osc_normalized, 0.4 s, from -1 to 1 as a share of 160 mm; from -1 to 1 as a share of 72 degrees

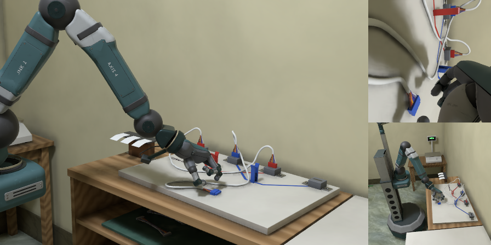R 403 -443 49, -10 -69 -72, 99 -12 -1, 25, tips 17 19 106, 16 74 108, 7 44 74. Base. Camera -618 -1063 505, 80 56 -24, 58 -82 2

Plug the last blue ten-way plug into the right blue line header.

[-0.008, -0.037, -0.079, -0.021, 0.000, 0.003, 0.48, 0.000, 0.000, 0.000, 0.000, 0.000, 0.000, 0.000, 0.000, 0.000, 0.000, 0.000, 0.000]
